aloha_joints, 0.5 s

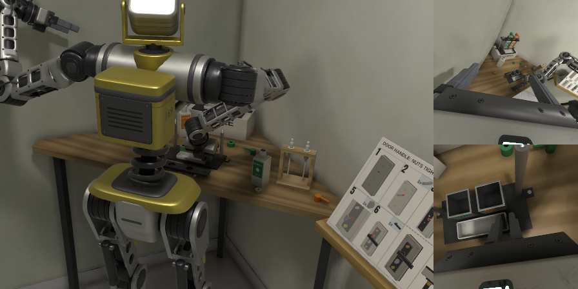R joints 76 10 -128 105 27 -73 -54, 399 -36 27, 58 -2 -81, -4 -100 0, 15. L joints 4 60 55 98 -68 104 -20, 347 454 447, 62 -65 -44, -61 -75 25, 110. Torso joints 475. Base. Camera -1036 -500 848, 85 26 -45, 31 -95 5
[0.069, 1.044, 0.965, 1.710, -1.195, 1.807, -0.342, 1.00, 1.321, 0.181, -2.238, 1.826, 0.469, -1.282, -0.950, 0.14, 0.475, 0.000, 0.000, 0.000]

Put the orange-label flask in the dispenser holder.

[0.029, 1.102, 0.909, 1.706, -1.118, 1.772, -0.501, 1.00, 1.364, 0.201, -2.200, 1.918, 0.509, -1.400, -0.898, 0.14, 0.475, 0.000, 0.000, 0.000]
